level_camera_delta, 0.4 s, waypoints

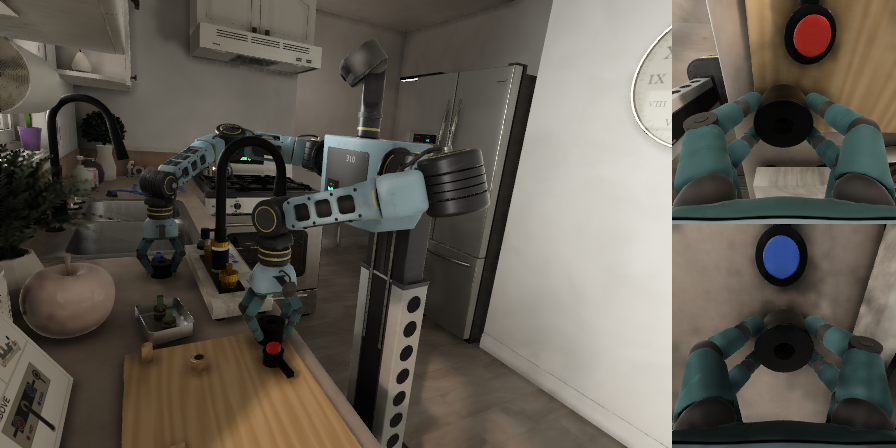R -431 385 920, 0 100 0, 87 0 49, 36, tips 19 -26 131, 19 26 131, -19 28 131, -19 -27 131. L -93 375 642, 0 100 0, -88 0 -48, 40, tips 18 28 131, 19 -28 131, -19 -28 131, -19 26 131. Base. Camera 412, 2 24 97, 100 -9 0

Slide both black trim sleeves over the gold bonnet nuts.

R500489499500500500484t500512496i500483495m500481494r500518495 L499497500500500500482t500486496i500520494m500521493r500481494
